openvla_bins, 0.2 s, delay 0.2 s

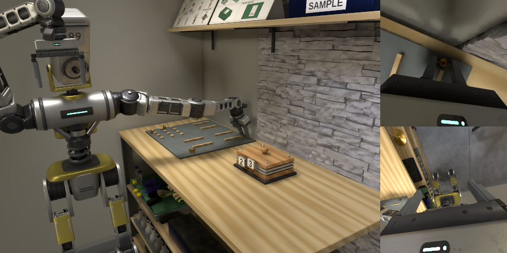R -381 -135 897, 4 96 29, -89 17 -43, 110. L 303 41 1682, 36 79 50, 60 21 -77, 34. Base. Camera 571, -4 -96 -29

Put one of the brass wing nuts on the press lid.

128 128 128 128 128 128 255 127 120 125 128 128 128 0 128 128 128
